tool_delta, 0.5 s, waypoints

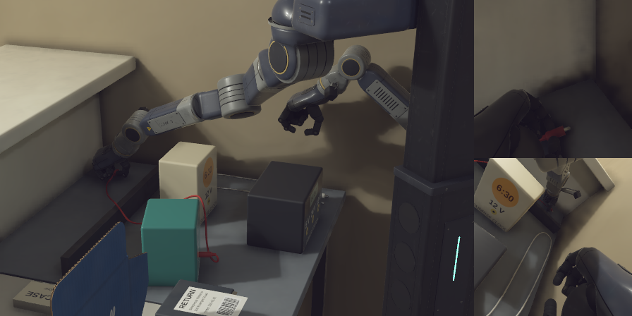R 158 660 1697, -1 99 14, -94 -6 34, 10, tips 17 29 107, 18 65 108, 6 44 74, -10 40 66, -22 39 60. L -331 835 1824, 9 93 35, 97 0 -24, 0, tips 18 -35 106, 19 -56 107, 7 -44 65, -10 -41 58, -21 -40 52. Base. Camera 831, 0 39 92, 100 0 0

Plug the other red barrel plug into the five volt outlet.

R500500500t500500500i500500500m500500500r500500500l500500500 L514515450498500504499t501493497i501506497m500499498r499499498l500499498 B500500500
